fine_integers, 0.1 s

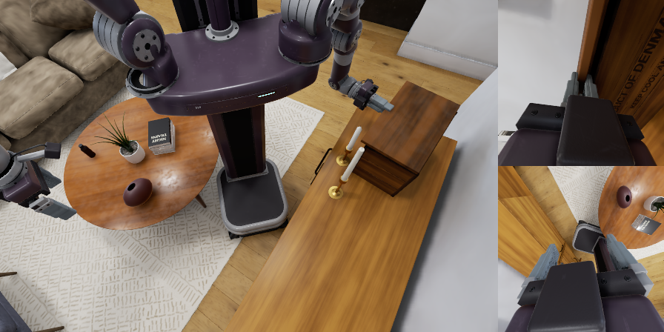R 290 -438 477, 0 -1 -100, -87 -49 1, 94. L 66 567 222, 84 54 -3, -2 -2 -100, 14. Camera 586 0 974, -48 2 -88, 19 98 -9
29036,-43799,47727,27006,-15847,86,9400,6627,56711,22246,-14574,7940,-7764,1375

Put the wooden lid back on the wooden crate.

29010,-43817,47723,27011,-15849,83,9400,6614,56710,21964,-14455,7879,-7797,0
